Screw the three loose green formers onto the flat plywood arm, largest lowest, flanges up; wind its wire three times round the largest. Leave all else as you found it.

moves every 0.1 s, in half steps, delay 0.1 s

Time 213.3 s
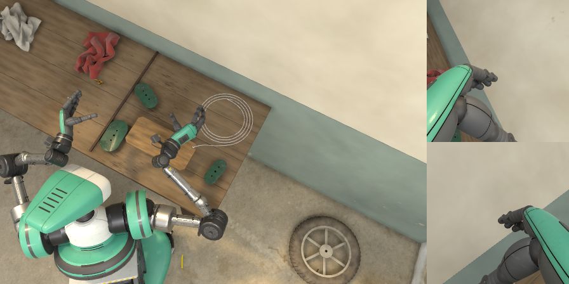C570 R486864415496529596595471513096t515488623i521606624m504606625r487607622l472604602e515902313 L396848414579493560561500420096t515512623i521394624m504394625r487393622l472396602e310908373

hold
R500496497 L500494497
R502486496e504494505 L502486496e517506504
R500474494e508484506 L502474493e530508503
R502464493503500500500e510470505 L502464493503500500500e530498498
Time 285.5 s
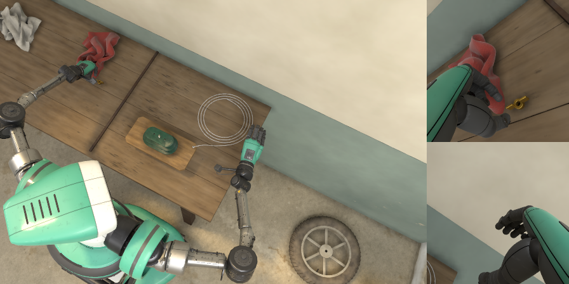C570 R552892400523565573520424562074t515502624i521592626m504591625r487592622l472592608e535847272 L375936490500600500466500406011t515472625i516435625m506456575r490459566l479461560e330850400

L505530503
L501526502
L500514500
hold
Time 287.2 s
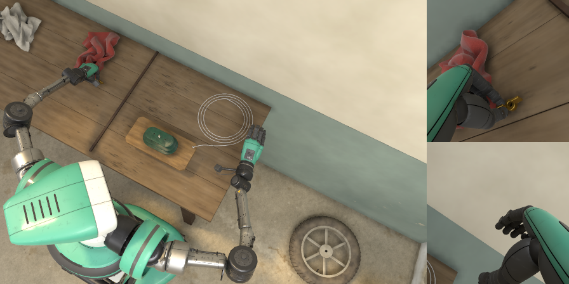C570 R552892400523565573520424562074t515502624i521592626m504591625r487592622l472592608e535847272 L376941490500600500465500406000t515460625i516446626m506456573r490459564l478461558e333853401

Lm500500497r500500497l501499498
Lt501494498i501507498m500500497l501499498
Lm500500497r500499498l500499498
L500494500l500500499
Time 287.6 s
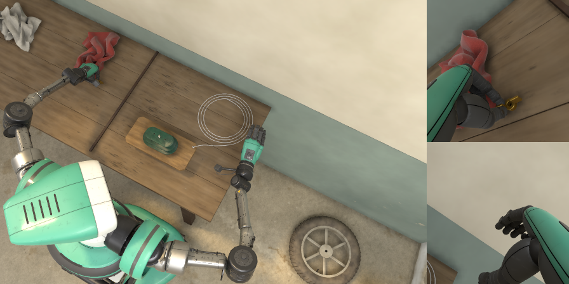C570 R552892400523565573520424562074t515502624i521592626m504591625r487592622l472592608e535847272 L376941490500600500465500406000t515460625i516445626m506456569r490460561l479460555e333853401

L500476500
L500452500
L500424500e478468493
L502406499e473460487
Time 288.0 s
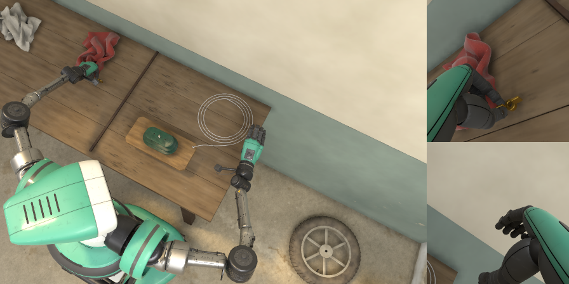C570 R552892400523565573520424562074t515502624i521592626m504591625r487592622l472592608e535847272 L376935490500600500465500406000t515460625i516445626m506456568r490459560l479460554e330849400

L506396492
L515396481
L535412461499504498500t501493498
L556434440497508500500t501492498i501508498r500500499
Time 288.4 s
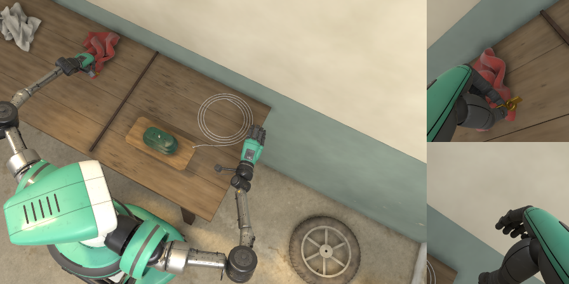C570 R552892400523565573520424562074t515502624i521592626m504591625r487592622l472592608e535847272 L378913488500600501465501406000t515460625i516445626m506456568r490459560l479460554e323842396

L569450427498510501500t501491497i501509497m500500499l500500499
L572456424500510500500i502510496m500499498r500499498
L573458423500510500500t501491497l500499498e492484494
L573458423497510500500r500499498
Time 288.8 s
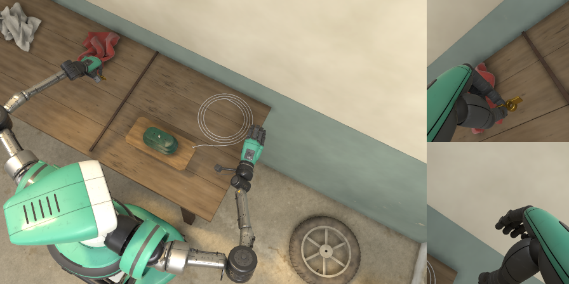C570 R552892400523565573520424561074t515502624i521592626m504591625r487592622l472592608e535847272 L392903472500600501458501409000t515460625i516446626m506456566r490458559l478460554e319840393

L573458423497510500500i501509497m500500499
L572462421499510498500
L573468420500510500500
L575478419498508501500
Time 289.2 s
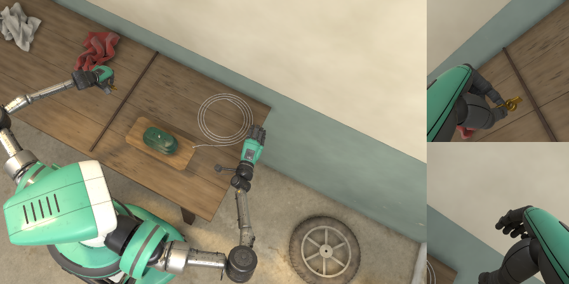C570 R552892400523565573520424562074t515502624i521592626m504591625r487592622l472592608e535847272 L408894456500600500452500412000t515460625i516446626m506455565r490458558l478459552e321838394

L578488419497510500500e530482522
L578498419499510498500e535482522
L576500417500510500500e541484525
L575502416500510500500e548488527
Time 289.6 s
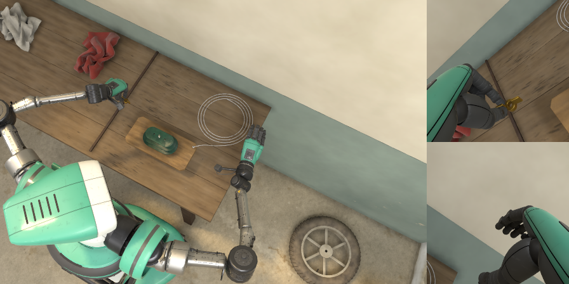C570 R552892400523565573520424561074t515502624i521592626m504591625r487592622l472592608e535846273 L424892438500600500446500416000t515460625i516446626m506455565r490458558l478459552e328835399

L575502419499510498500e556488528
L573502420499510498500e561486527
L566506429499508498500t502491497
L553510443500508500500t502492498
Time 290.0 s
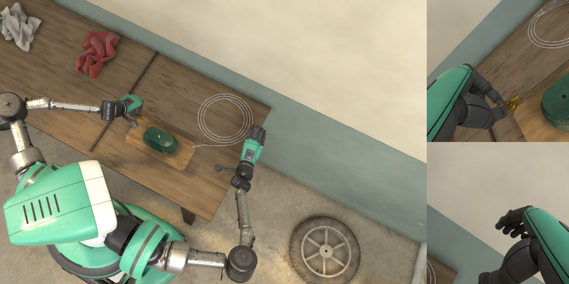C570 R552892400523565573520424562074t515502624i521592626m504591625r487592622l472592608e535846272 L439893421500600500440500420000t515460625i516446626m506455565r490458558l478459552e341832404

L537518460i501508498
L521520476t501494498i501506498m500500501r500500501l501501501
L509514489499502498500m500500502r500501502l501501502
Li501507498
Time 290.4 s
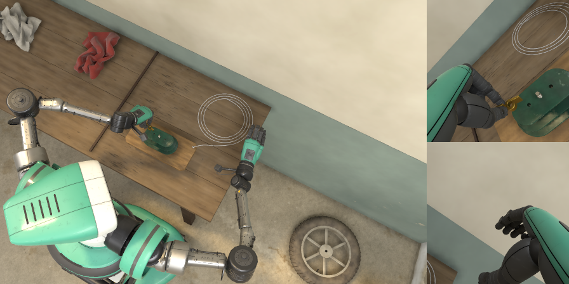C570 R552892400523565573520424562074t515502624i521592626m504591625r487592622l472592608e535846273 L446896413500600500438500421000t515460625i516446626m506456565r490458558l479459553e347833406

Lm500501502
hold
L503500497
L516504488503500495500
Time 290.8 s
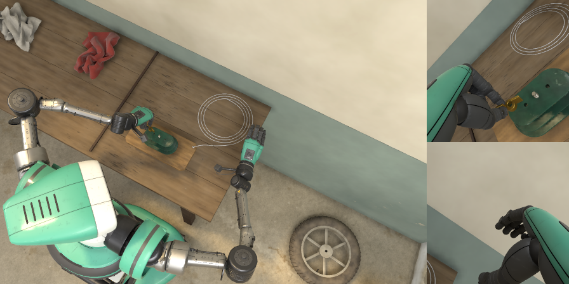C570 R552892400523565573520424562074t515502624i521592626m504591625r487592622l472592608e535846273 L447897413500600499438500422000t515460625i516446626m506456568r490459560l479460554e347833406

L531510478506500489500
L536512474507500486500e532504506
L531510478505500488500e524504506
L518504487
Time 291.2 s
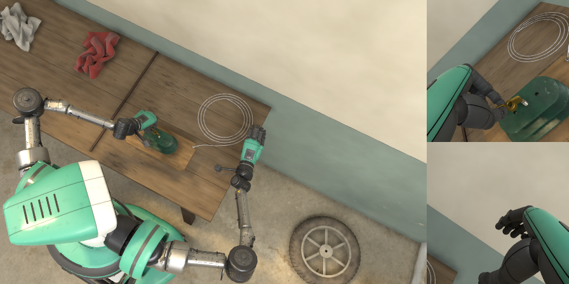C570 R552892400523565573520424562074t515502624i521592626m504591625r487592622l472592608e535846273 L453899409508600503438507422000t515461625i516446626m506457568r490459560l479460554e352834408

L506502495
hold
hold
L500500500502500499500
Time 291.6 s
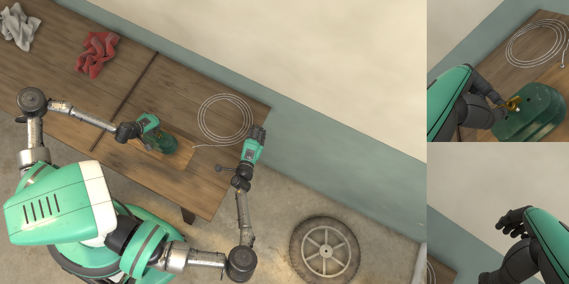C570 R552892400523565573520424562074t515502624i521592626m504591625r487592622l472592608e535846272 L455899408510599504438509422000t515461625i516446626m506457568r490459560l479460554e353835408

L502500499
L500500497500500497500
L499500498
L500502500
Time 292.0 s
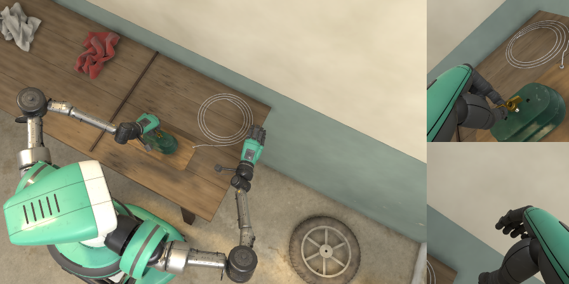C570 R552892400523565573520424562074t515502624i521592626m504591625r487592622l472592608e535846272 L455899408511599504438510422000t515461625i516446626m506457568r490459560l479460554e352835408

L500504500
L500506500
L499508498
L499510498
